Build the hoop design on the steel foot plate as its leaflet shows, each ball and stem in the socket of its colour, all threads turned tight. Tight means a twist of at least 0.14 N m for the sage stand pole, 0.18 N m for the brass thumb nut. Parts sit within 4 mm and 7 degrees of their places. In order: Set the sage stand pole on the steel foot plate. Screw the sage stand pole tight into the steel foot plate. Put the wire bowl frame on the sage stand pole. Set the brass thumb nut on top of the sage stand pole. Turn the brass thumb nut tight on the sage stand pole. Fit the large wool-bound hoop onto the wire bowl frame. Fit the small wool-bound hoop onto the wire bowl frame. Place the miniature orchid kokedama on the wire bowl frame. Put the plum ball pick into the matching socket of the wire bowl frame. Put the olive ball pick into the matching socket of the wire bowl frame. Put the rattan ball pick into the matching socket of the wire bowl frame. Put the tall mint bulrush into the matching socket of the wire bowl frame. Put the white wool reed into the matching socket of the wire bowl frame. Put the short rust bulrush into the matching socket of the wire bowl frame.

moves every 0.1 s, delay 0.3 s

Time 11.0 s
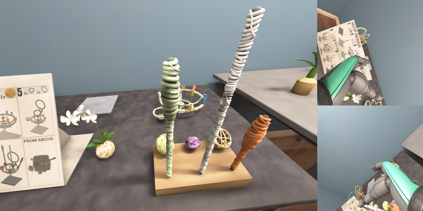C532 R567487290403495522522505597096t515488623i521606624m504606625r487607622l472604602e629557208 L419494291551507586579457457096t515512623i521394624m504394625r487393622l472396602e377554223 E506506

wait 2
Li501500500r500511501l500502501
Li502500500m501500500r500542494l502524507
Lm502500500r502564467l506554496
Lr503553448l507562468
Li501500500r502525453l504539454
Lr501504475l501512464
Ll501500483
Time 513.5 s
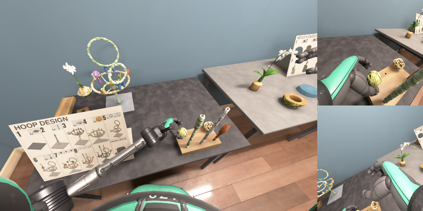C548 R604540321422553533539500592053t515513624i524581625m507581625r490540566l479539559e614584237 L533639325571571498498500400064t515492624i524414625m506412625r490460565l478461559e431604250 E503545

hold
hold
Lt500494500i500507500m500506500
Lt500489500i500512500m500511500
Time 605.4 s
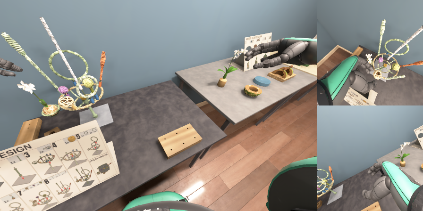C546 R582541340416553515518500598053t515513624i524581625m507581625r490540566l479539559e610585260 L398542326545578543589466469030t515476624i523431626m506431625r490460566l479461559e379549234 E490542

L497488487512515497500e501513481
L496495485513514498500e507533491
L494503484514513499500
L493510483514512501500
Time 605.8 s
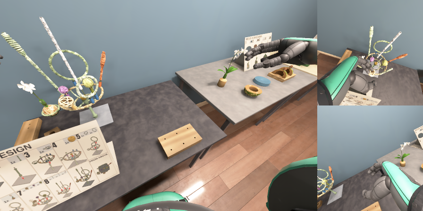C546 R582541340416553515518500598053t515513624i524581625m507581625r490540566l479539559e610585260 L398532322561569540576466444030t515476624i523431626m506431625r490460566l479461559e378548227 E490542

L493512482514511502500
L493513483513509502500
L494514484511508501500
L496513487510507501500
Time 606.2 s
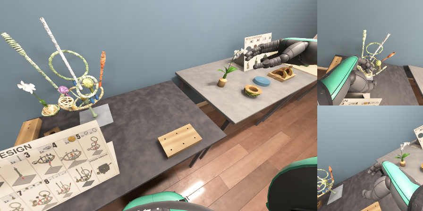C546 R582541341416553515518500598053t515513624i524581625m507581625r490540566l479539559e610585260 L397534315568560541563480425030t515476624i523431626m506431625r490460566l479461559e383565224 E490542

L497511490508506501500
L497509492506504501500
L498507494505503501500
L499504496
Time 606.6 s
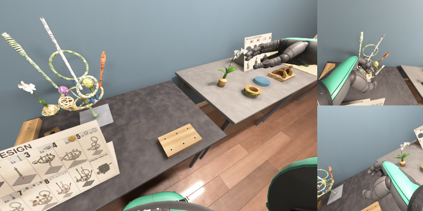C546 R582541341416553515518500598053t515513624i524581625m507581625r490540566l479539559e610585260 L394539309572555543554494416030t515476624i523431626m506431625r490460566l479461559e392581223 E490542

hold
hold
hold
hold
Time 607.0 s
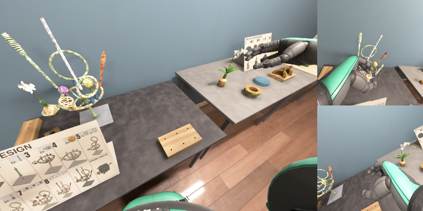C546 R582541341417553515518500598053t515513624i524581625m507581625r490540566l479539559e610585260 L394541307573553543551500414030t515476624i523431626m506431625r490460566l479461559e397586222 E490542

hold
hold
hold
hold
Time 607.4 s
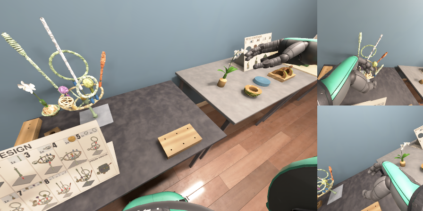C546 R582541341417553515518500598053t515513624i524581625m507581625r490540566l479539559e610585260 L394542307573553543551499414030t515476624i523431626m506431625r490460566l479461559e396586222 E490542

hold
hold
hold
hold
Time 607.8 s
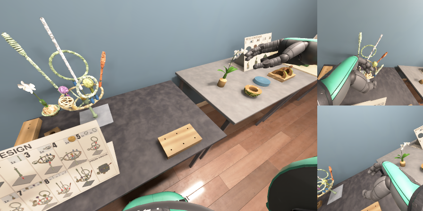C546 R582541341417553515518500598053t515513624i524581625m507581625r490540566l479539559e610585260 L394542307573553543551499414030t515476624i523431626m506431625r490460566l479461559e396586222 E490542

done
